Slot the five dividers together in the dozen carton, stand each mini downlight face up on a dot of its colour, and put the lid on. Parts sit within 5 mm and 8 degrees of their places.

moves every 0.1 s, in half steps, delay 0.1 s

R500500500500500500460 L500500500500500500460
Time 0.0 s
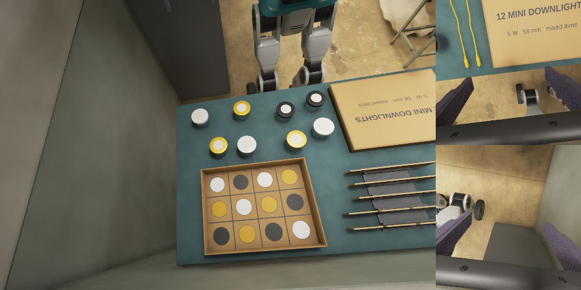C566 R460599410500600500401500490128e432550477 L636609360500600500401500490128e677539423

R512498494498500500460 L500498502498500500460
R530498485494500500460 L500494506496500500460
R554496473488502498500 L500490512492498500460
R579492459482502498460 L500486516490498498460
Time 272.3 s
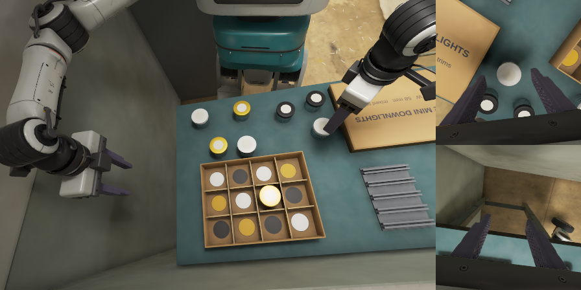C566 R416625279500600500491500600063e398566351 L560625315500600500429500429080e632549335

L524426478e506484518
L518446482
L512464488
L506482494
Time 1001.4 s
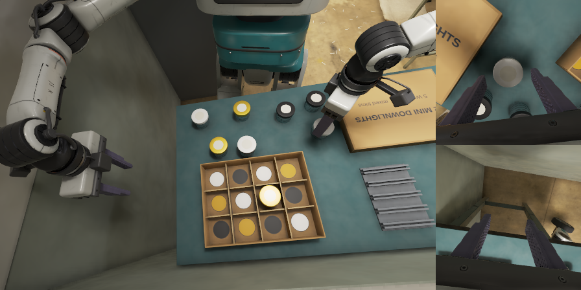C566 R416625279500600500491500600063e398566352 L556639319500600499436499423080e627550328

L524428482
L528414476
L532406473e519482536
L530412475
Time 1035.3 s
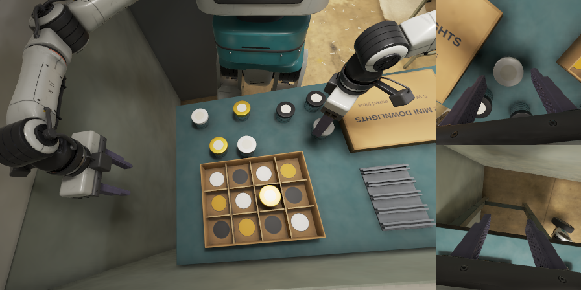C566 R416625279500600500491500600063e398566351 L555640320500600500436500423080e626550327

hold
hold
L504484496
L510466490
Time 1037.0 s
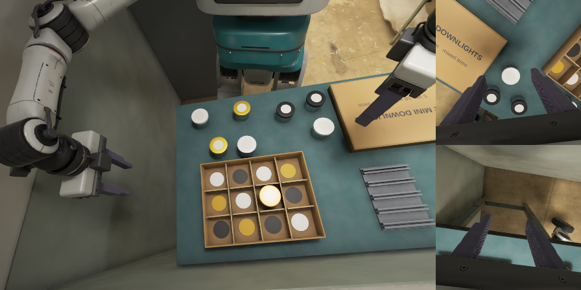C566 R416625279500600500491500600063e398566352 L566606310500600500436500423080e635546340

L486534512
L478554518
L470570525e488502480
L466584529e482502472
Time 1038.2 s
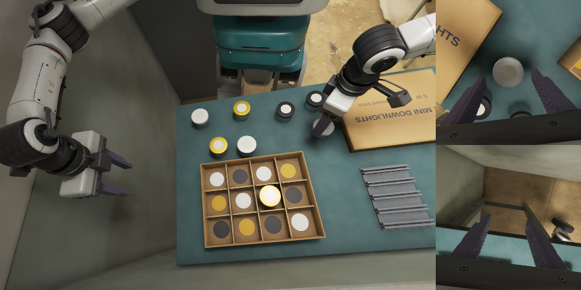C566 R416625279500600500491500600063e398566352 L555641320500600500436500423080e626551327

hold
L506484496
L512466490
L518446486
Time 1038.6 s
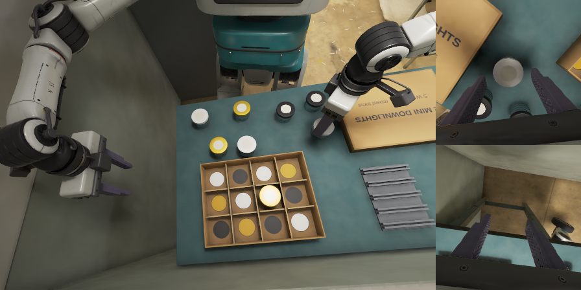C566 R416625279500600500491500600063e398566352 L556638319500600500436500423080e627551328

L522430482e523482534
L528414476e523480538
L532406473
L530412475
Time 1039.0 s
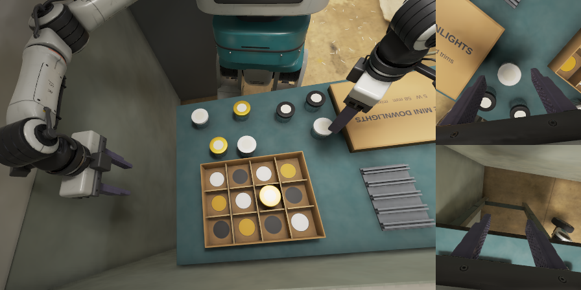C566 R416625279500600500491500600063e398566351 L561622315499600500436499423080e632548336

L526424480
L520444486
L512464490
L506484494
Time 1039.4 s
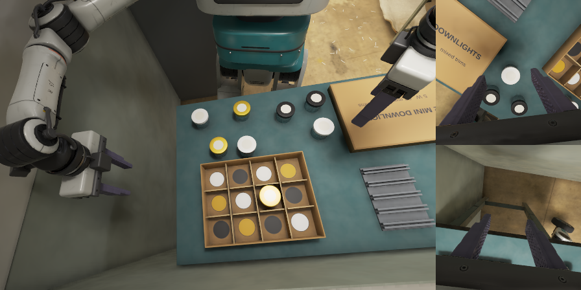C566 R416625279500600500491500600063e398566352 L566607311499600500436499423080e635547340

hold
L500500500
L500500500
L498502500
L494514504
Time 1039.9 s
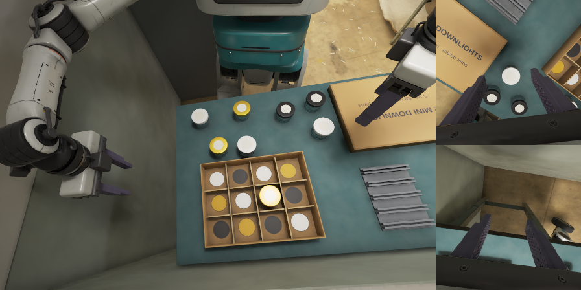C566 R416625279500600500491500600063e398566352 L566606310500600500436500423080e635546340

L488532510
L478554518e492500488
L470570525e486498480
L466584529e479506470
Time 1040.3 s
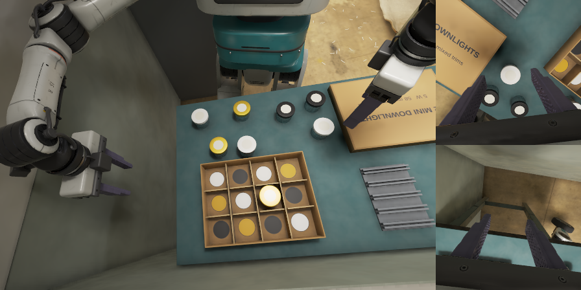C566 R416625279500600500491500600063e398566351 L563615313500600500436500423080e634547339

L465592531e473508462
L470586525
L478574518
L488556510
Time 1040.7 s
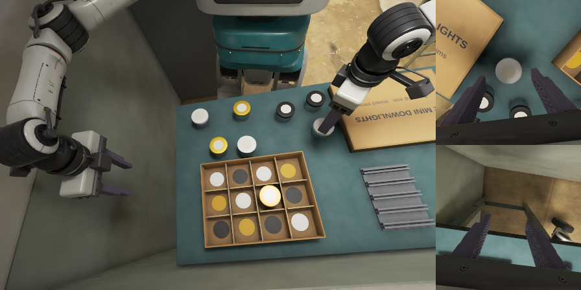C566 R416625279500600500491500600063e398566351 L556634319501600500436500423080e629548331

L494538504
L498520502
L500506500
hold
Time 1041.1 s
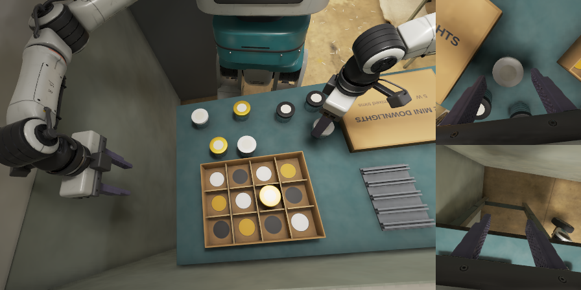C566 R416625279500600500491500600063e398566351 L555641320500600500436500423080e626551327

hold
hold
L504484496
L510466490
L518448486
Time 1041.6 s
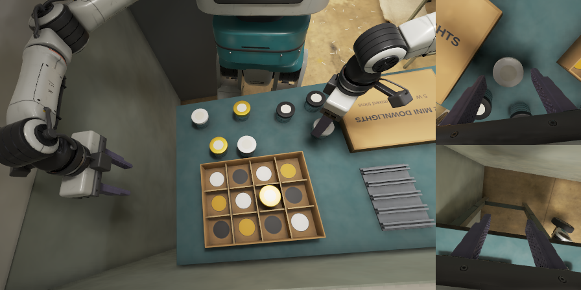C566 R416625279500600500491500600063e398566352 L555639320500600500436500423080e627551328

L524430482e525484536
L530414475e525482540
L532406473
L530412475
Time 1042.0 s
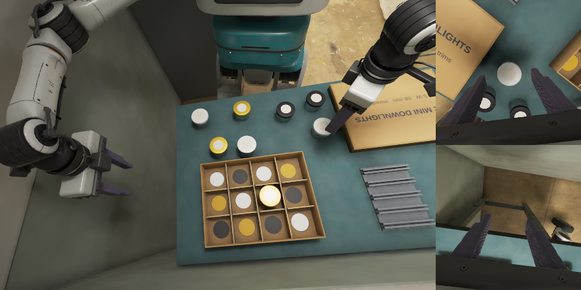C566 R416625279500600500491500600063e398566352 L560625315499600500436499423080e632548336

L526424480
L520444484
L512464490
L506484496
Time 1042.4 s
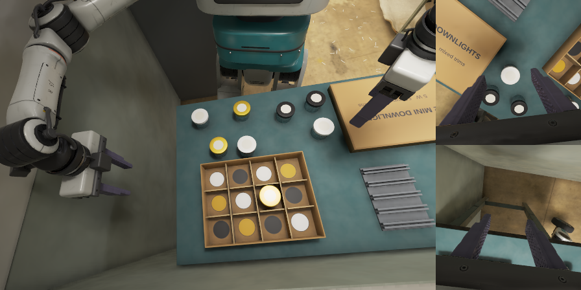C566 R416625279500600500491500600063e398566352 L566608311499600500436499423080e635547340

hold
L500500498
hold
L498502500
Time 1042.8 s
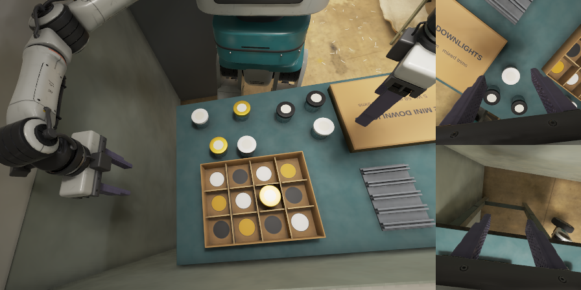C566 R416625279500600500491500600063e398566352 L567606310500600500436500423080e635546341

L494516506
L486532512
L478552518e492498488
L470570525e486498480
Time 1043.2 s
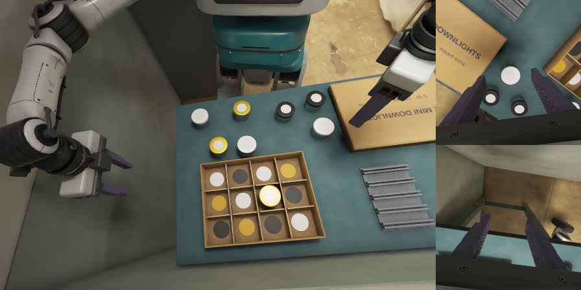C566 R416625279500600500491500600063e398566352 L564611312500600500436500423080e635547340

L466584529e479506470
L464592529e473508462
L470586523
L480574518
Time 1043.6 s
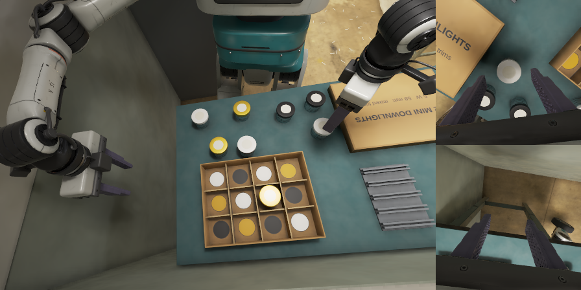C566 R416625279500600500491500600063e398566352 L557629318501600500436500423080e630547333

L488556510
L494538504
L498520502
hold
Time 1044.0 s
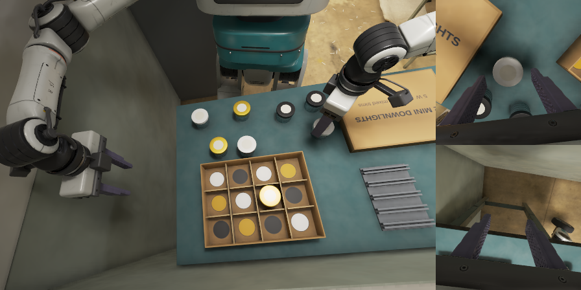C566 R416625279500600500491500600063e398566351 L555641320500600500436500423080e626550327

L500500500
hold
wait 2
L506484496
L512468492
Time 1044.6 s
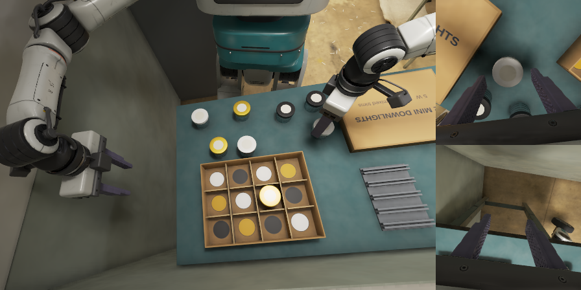C566 R416625279500600500491500600063e398566351 L555641320500600500436500423080e626551327

L518448486
L524430480
L528414476
L532406473
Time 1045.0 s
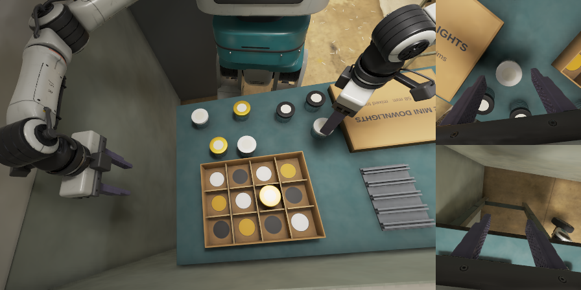C566 R416625279500600500491500600063e398566351 L559630317500600500436499423080e631549333

L530412475
L526424480
L518444484
L512464490
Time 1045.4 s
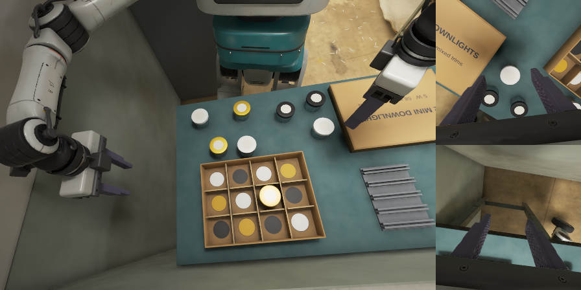C566 R416625279500600500491500600063e398566352 L565611312499600500436499423080e635548340

L506482496
hold
hold
hold
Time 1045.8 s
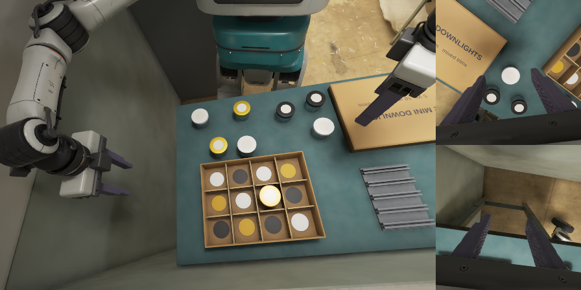C566 R416625279500600500491500600063e398566352 L566606310500600500436500423080e635547340

L494516504e496494498
L486534510
L478554518
L470570525
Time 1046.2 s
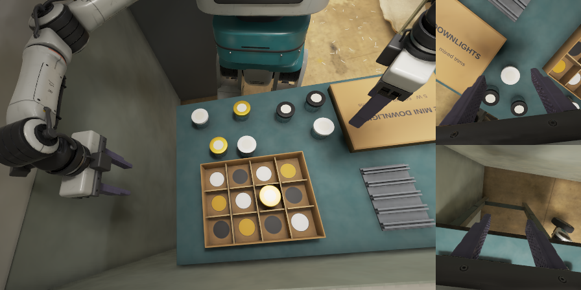C566 R416625279500600500491500600063e398566351 L564611312500600500436500423080e634546339

L466584529500500500500
L464592529e473506462
L470586525e473508464
L480574518e479512470
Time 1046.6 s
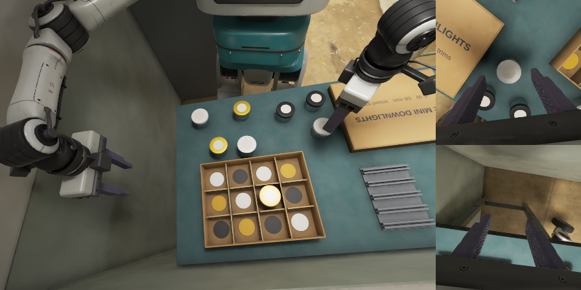C566 R416625279500600500491500600063e398566351 L557630318501600500436501423080e630548333

L488556510
L494540504
L498520500
hold
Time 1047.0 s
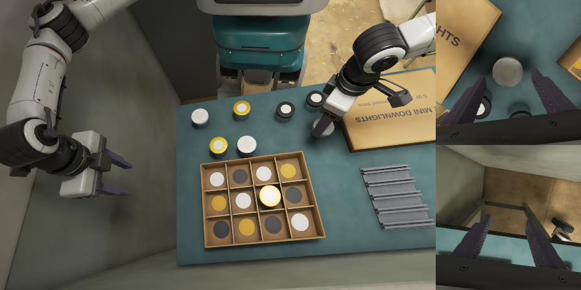C566 R416625279500600500491500600063e398566351 L555641320501600500436500423080e626551327

hold
L504484496
L510466492
L518446486
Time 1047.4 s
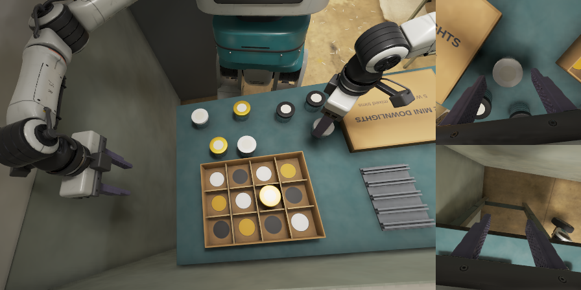C566 R416625279500600500491500600063e398566352 L555638319500600500436500423080e627551328

L524430482
L530414475
L532406473e521484536
L530412475e512482528
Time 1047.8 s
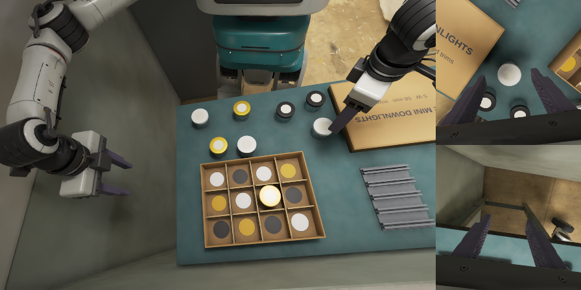C566 R416625279500600500491500600063e398566352 L561622315500600500436500423080e632549335

L526426480e506486518
L520446486
L512464490
L506482494
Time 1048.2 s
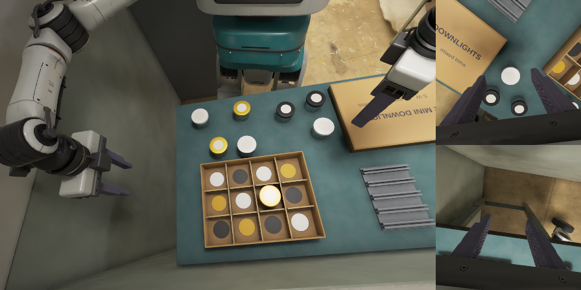C566 R416625279500600500491500600063e398566352 L566607311500600500436500423080e635547340

hold
hold
hold
L492516506
L486532512
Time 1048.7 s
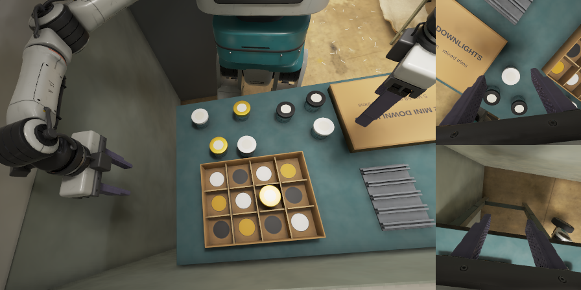C566 R416625279500600500491500600063e398566352 L566606310500600500436500423080e635546340

L478552518
L470570525
L466586529e482504472
L464592529e475504464
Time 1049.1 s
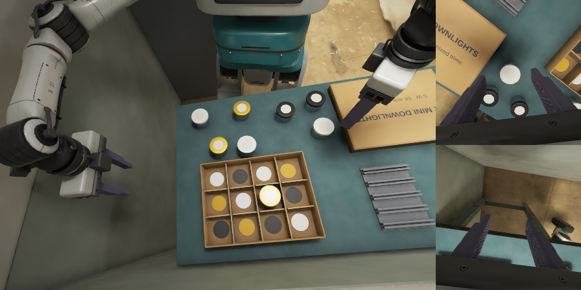C566 R416625279500600500491500600063e398566351 L562617314501600500436500423080e633547337

L470586525e477510464
L480574518e475514468
L488556510
L494538506
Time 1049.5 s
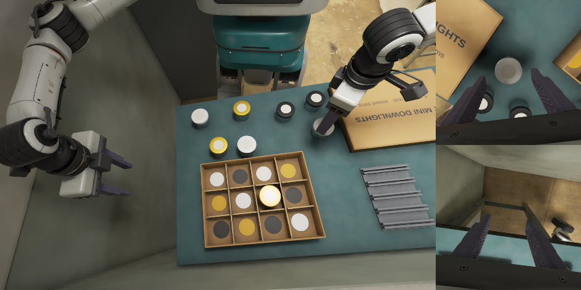C566 R416625279500600500491500600063e398566351 L556635319501600500436500423080e627549329

L498520502
hold
hold
hold
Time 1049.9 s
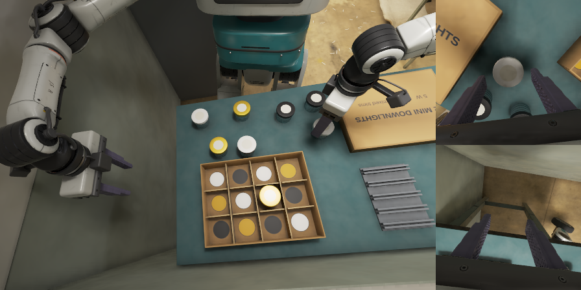C566 R416625279500600500491500600063e398566351 L555641320500600500436500423080e626551327

hold
L504484496
L510468490
L518448486
L524430482
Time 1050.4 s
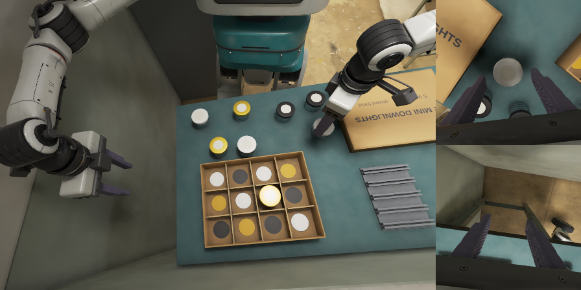C566 R416625279500600500491500600063e398566352 L556637319500600500436500423080e628550329

L530414475
L532406473e521484536
L530412475e514484528
L526424480e506486518
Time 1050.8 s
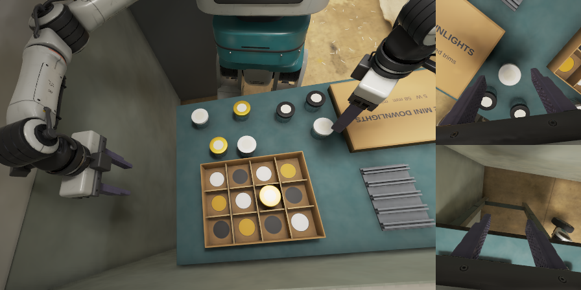C566 R416625279500600500491500600063e398566352 L562619314500600500436500423080e634548337

L520444486
L512464490
L506484494
L502494496
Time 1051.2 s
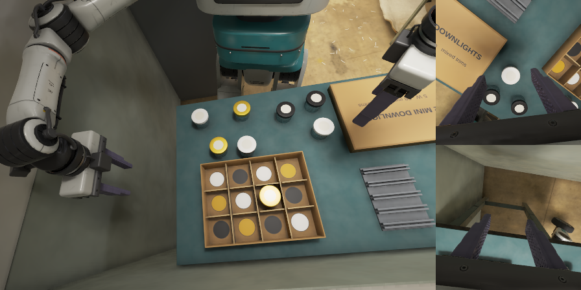C566 R416625279500600500491500600063e398566352 L566606311500600500436500423080e635546340

hold
hold
L494516506
L486534512
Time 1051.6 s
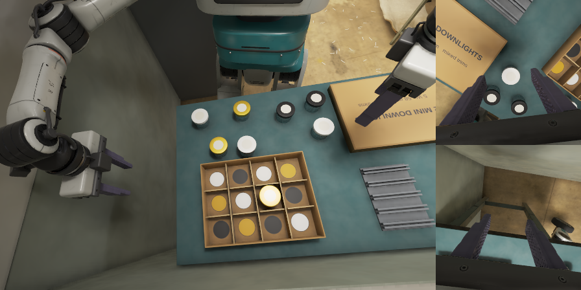C566 R416625279500600500491500600063e398566352 L566606310500600500436500423080e635546340

L478554518
L470570525
L466586529e482502472
L464592529
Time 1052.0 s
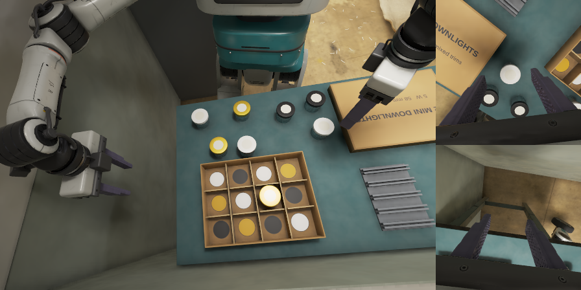C566 R416625279500600500491500600063e398566352 L562617314501600500436500423080e633547337

L470586525
L480574518
L488556510
L494538504
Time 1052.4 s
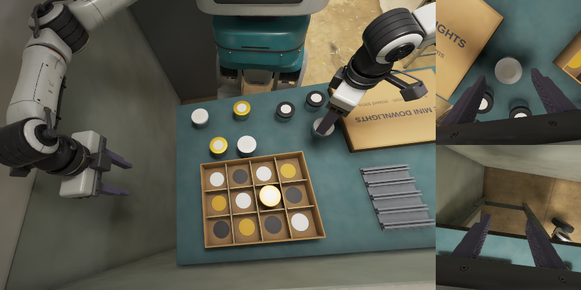C566 R416625279500600500491500600063e398566351 L556635319501600500436500423080e627549329

L498520500
L500506500
hold
hold
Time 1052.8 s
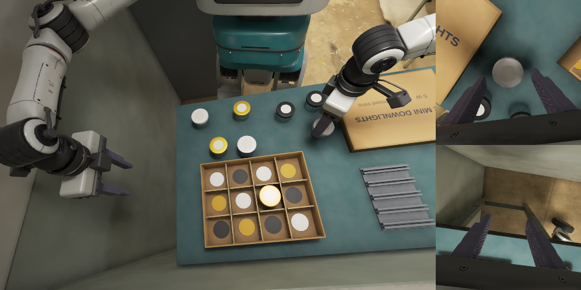C566 R416625279500600500491500600063e398566351 L555641320500600500436500423080e626551327

L504484496
L510468490e514490518
L518446486e523484530
L524430482e529484538
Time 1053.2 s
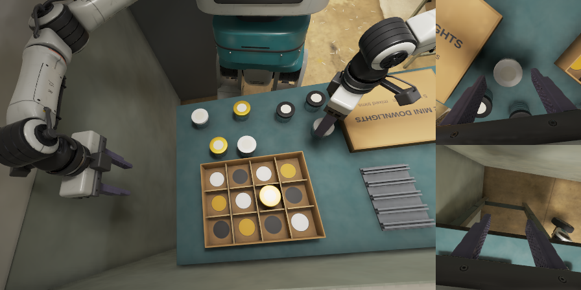C566 R416625279500600500491500600063e398566352 L556636318500600500436500423080e628550329

L530414475e527488540
L532406473e523488536
L530412475e514486528
L526424480
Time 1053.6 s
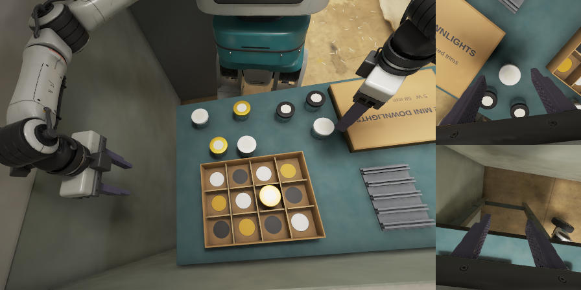C566 R416625279500600500491500600063e398566352 L563617313499600500436499423080e634548337

L518444484
L512464490
L506482494
hold
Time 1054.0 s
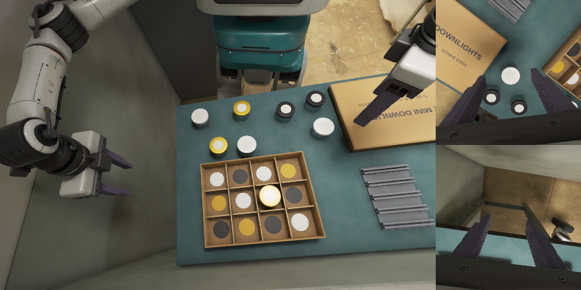C566 R416625279500600500491500600063e398566352 L566606310500600500436500423080e635546340

hold
hold
hold
L494516506
L486534512
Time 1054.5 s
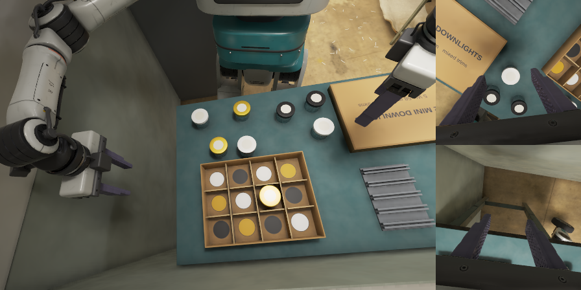C566 R416625279500600500491500600063e398566352 L566606310500600500436500423080e635545340

L478554518
L470570525
L466584529e482504472
L466592529e473504464
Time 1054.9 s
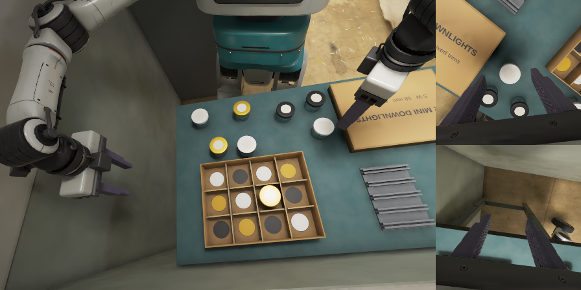C566 R416625279500600500491500600063e398566351 L561619315501600500436500423080e633547337

L472586524e475510464
L478574518
L488556510500500502500
L494538504
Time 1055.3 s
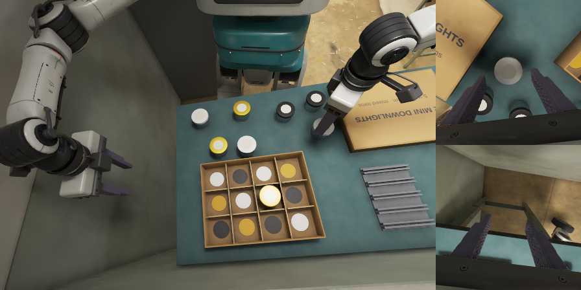C566 R416625279500600500491500600063e398566351 L555637320501600500436500423080e627549329

L498520502
hold
hold
hold
L506484496
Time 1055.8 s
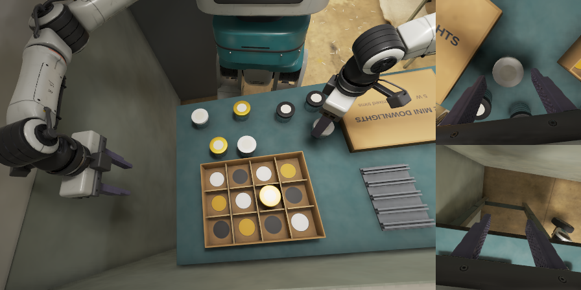C566 R416625279500600500491500600063e398566351 L555641320500600500436500423080e626551327

L510466490
L518446484
L524430480
L528414476e525484538
